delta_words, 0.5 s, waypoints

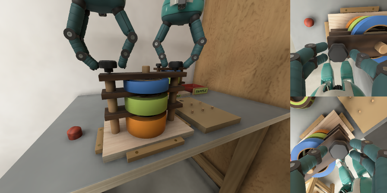R 81 -7 273, -1 100 2, 96 1 -28, 39, tips 0 -29 146, 12 27 147, -12 27 146. L -77 -6 214, 2 100 2, 97 -3 25, 38, tips 0 28 146, 12 -27 147, -12 -27 146. Base. Head -25 18. Camera 1007, 0 32 95, 100 0 0

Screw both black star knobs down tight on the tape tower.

R near 1 tipaway 1 ccw 66 tipright 1 open 1t500499500i500499500m500500500 L left 1 away 1 tipnear 2 ccw 66 tipright 1 close 1t500499500i500500500m500501500 B500500500
